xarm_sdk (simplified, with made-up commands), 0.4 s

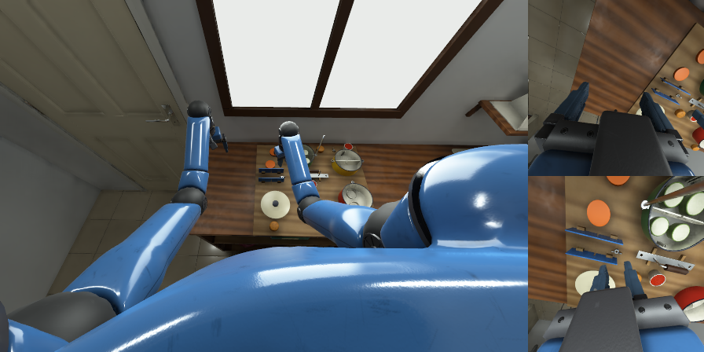R 552 -239 152, 0 0 -100, 16 -99 0, 30. L 634 74 246, 0 0 -100, 0 -100 0, 94. Base. Camera 94 -17 893, 48 -13 -87, -25 -97 0
right.set_servo_cartesian([551.8, -239.3, 151.6, 179.7, -0.1, 9.3])
right.set_gripper_position(273)
left.set_servo_cartesian([633.7, 74.1, 246.3, -180.0, 0.0, 0.0])
left.set_gripper_position(850)
base.move(0.0, 0.0, 0.0)

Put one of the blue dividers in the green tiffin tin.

right.set_servo_cartesian([547.3, -229.7, 156.9, 179.9, 0.2, 15.1])
left.set_servo_cartesian([633.8, 73.9, 246.2, -180.0, 0.0, 0.0])
